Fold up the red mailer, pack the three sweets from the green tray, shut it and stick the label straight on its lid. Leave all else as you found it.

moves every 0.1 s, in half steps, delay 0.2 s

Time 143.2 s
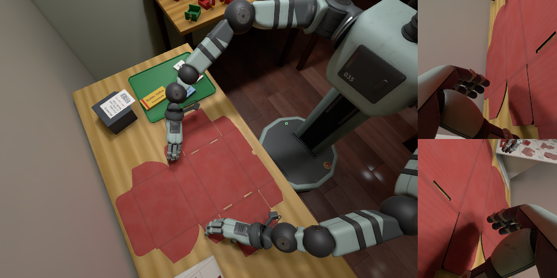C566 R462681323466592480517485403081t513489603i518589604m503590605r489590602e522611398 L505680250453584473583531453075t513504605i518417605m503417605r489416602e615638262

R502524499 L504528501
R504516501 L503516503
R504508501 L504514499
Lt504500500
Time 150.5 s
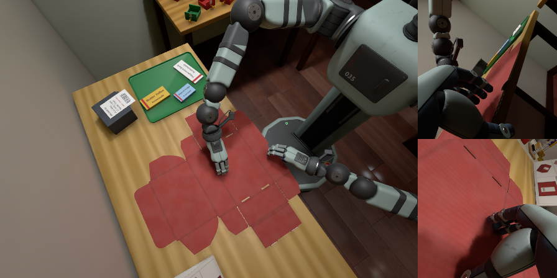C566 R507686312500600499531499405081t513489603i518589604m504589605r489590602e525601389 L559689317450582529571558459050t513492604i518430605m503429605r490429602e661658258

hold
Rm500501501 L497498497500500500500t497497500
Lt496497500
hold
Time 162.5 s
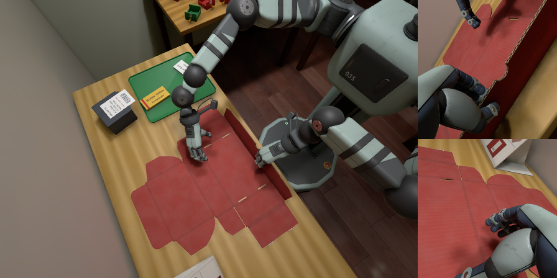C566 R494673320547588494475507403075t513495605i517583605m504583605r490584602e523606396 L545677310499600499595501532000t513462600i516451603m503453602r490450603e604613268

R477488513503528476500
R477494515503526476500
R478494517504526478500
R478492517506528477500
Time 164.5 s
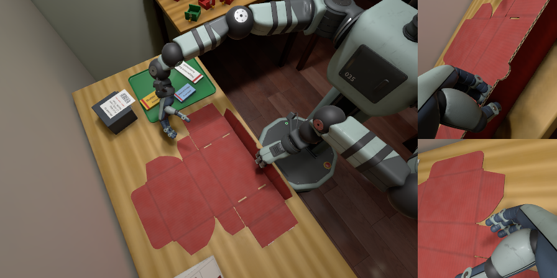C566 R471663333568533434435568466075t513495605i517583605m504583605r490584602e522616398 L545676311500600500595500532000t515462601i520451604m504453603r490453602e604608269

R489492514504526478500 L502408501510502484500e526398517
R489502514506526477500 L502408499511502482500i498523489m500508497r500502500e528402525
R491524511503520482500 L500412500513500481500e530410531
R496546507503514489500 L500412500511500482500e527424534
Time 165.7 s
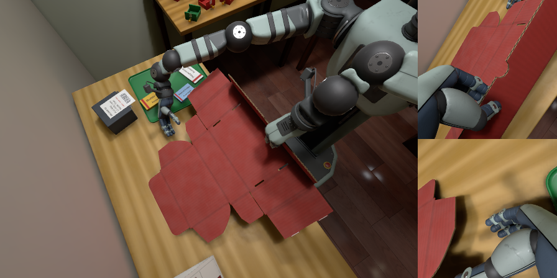C566 R464673337553520418447584487075t513495605i517583605m504583605r490584602e523624395 L545630311530594517590467528000t516462601i519451605m505454604r490455603e615568284

R506498500 Lt501474485i498523488m499508496
hold
hold
L506500498
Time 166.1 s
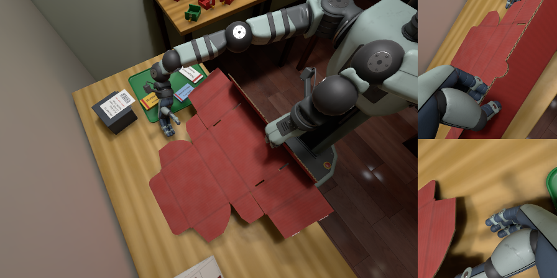C566 R464673337553521418447584487075t513495605i517583605m504583605r490584602e523625394 L545630311530594517590467528000t515462601i518452605m504454604r490455603e615568284

hold
hold
Lt503474484m502509495
L504498501
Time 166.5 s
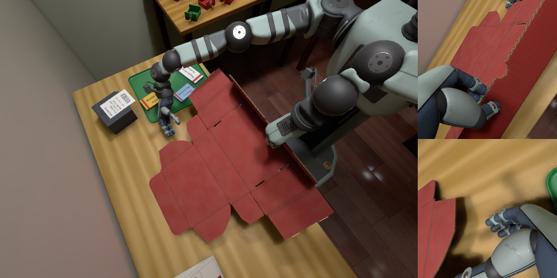C566 R464673337553521418447584487075t513495605i517583605m504583605r490584602e523625394 L546630311530594517590467528000t514461602i517451605m502454604r490455603e615568284

R509498495
R520498482
R528496469
R531496464
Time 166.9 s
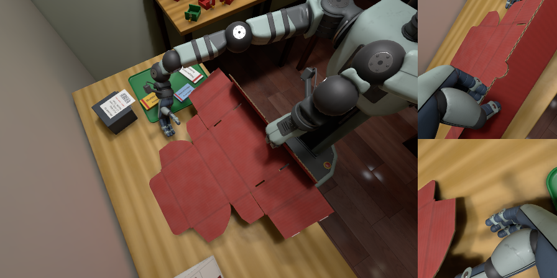C566 R465673336553521418447584487075t513495605i517583605m504583605r490584602e523624395 L546630311530594517590467528000t515461602i517451605m505454604r490455603e615568284

R532496461500498500500
R533498463
R533498463
R528498467
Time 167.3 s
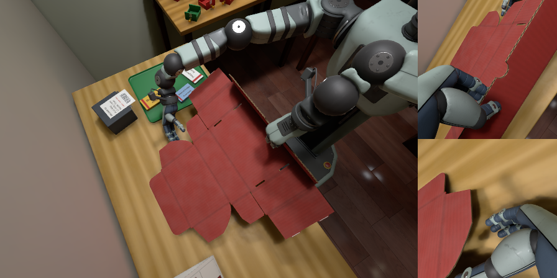C566 R470673328554520418447584486075t513495605i517583605m504583605r490584602e522623396 L546630311530594517590467528000t515461602i517451605m505454604r490455603e615568284

R521498473t500502500i500496500m500497500r500497500 L504508501501500502500
R509500483499502502500t500505500i500494500m500495500r500495500 L504532499498500507500
R497500490497504505500i500494500 L504556499493498511500t501475484
R494500493497506503500t500504500i500494500m500495500r500495500 L504576501489498514500
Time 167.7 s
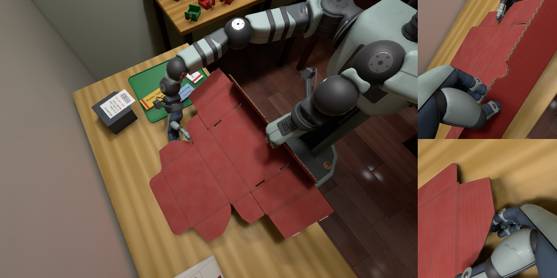C566 R474673322554520418447584486073t513496605i517581605m504582605r490582602e522623397 L546632311529594516590468528000t515461602i517451605m505454604r490455603e615569282

R494502493497506503500t500504500i500494500m500495500r500495500 L505586503491500517500
R492502494497506503500t500504500i501494500m500495500r500495500 L504590501491500517500
R493500492497506505500t500504500i501494500m500495500r500495500 L504590501491500517500e474544483
R493500492497508505500t500504500i500499500m500495500r500495500 L504590501489500518500e469548488
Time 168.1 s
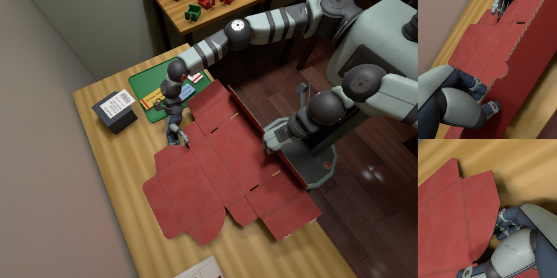C566 R472674320550520416445582486060t513502605i517574605m504576605r490576602e522625396 L546649311518598510593480530000t515461602i517452605m505454604r490455603e613575277

R492500494497508503500t500504500m500495500r500495500 L504586501489500518500e469548495
R494500493497506503500t500504500m500495500r500495500 L504580501490500516500
R494500493497506505500t500504500m500495500r500495500 L504568501493500511500
R493500492497506505500t500504500m500495500r500495500 L504552499496500507500
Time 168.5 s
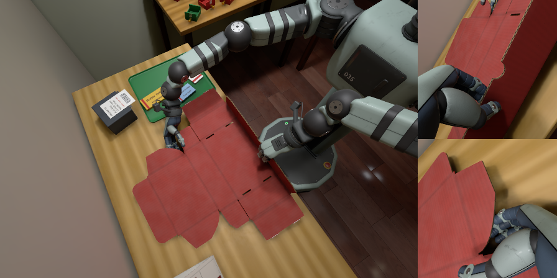C566 R469674318545519413442580488052t513506605i517573605m504570605r490570602e523626396 L546668311505600503595495531000t514461602i517452605m505454604r490455603e606585276

R494500493497506503500t500504500m500495500r500495500 L506534500t500484492i500515494m499506497
R494500493497506503500t500504500m500495500r500495500 L509518503498500501500t500497499i500503499m500501500
R493502492497506505500t500504500m499500500r500495500 L512516505499498498500t500501500i500499500m500499500r500499500
R491504490497506503500t500504500m500502500r500495500 L508516506
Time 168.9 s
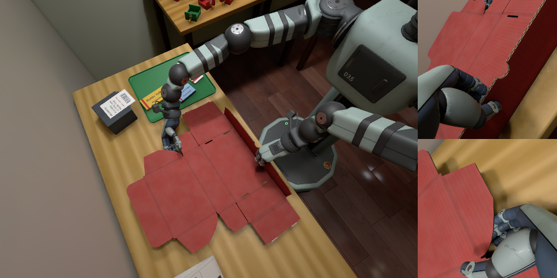C566 R467675317541519411439579488046t513510605i517572605m504565605r490565602e523627396 L545677311499600500595501531000t515462602i517451605m505454604r490455603e604589277

R491502492497506503500t500504500m500502500r500495500 L506512507499498498500
Rt500504500r500495500 L507504508500496500500m500499500r500499500
Rt500505500r500495500 L510500512t500501499i499497500m501496501r500496500
Rt500505500r500495500 L510498512500498500500t499508500i500492500m500491501r500492500
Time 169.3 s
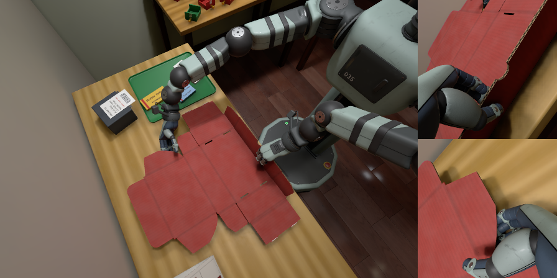C566 R464676314536518409437577489041t513515605i517572605m503565605r490558602e523629395 L547679313500600500595500533001t515465603i517450605m505453604r490454603e601590279

Rt500505500r500495500 L509498510500498500500i500495500m500493501r500494500
Rt500505500r500499500 L509500508t499510502i500493500m499493501r500492500
Rt500505500r500501500 L509500508500498500500i500497500m499497500
Rt500505500 L509500508500496500500t499508501i501495500m499495500r500493500
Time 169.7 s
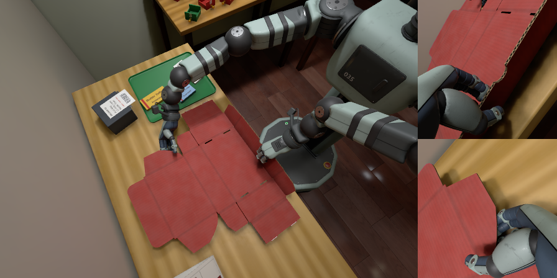C566 R464676315536518409436577489036t513520605i517572605m503565605r490554602e523629395 L548680315500600500594500534012t514470603i517444605m505446605r490448603e600589281

Lm499497500r500496500
R504498501t499505500 L505500503t499507500i501494500m500494500r500494500
L504500501501498498500t500504500i500498500m500497500r500498500
Rt500505500 L506502498t500506500i500496500m500495500r500495500
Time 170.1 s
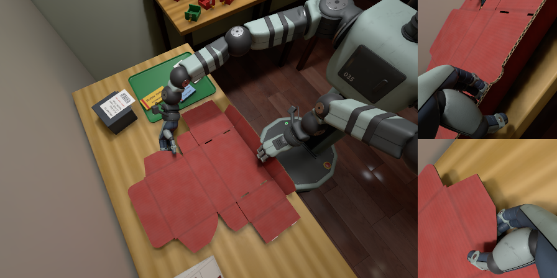C566 R464676315536518409437577489030t513526605i517572605m503565605r490555603e523629395 L550680316500600500593500536027t513479604i518438605m504440605r490441603e599589282

Rt500505500 Lt500504500
Rt500505500 L505502496t500506500i500495500m500494500r500494500
Rt500505500 Lt500503500i500497500m500497500r500497500
Rt500505500 L505502496t500505500i500495500m500495500r500495500
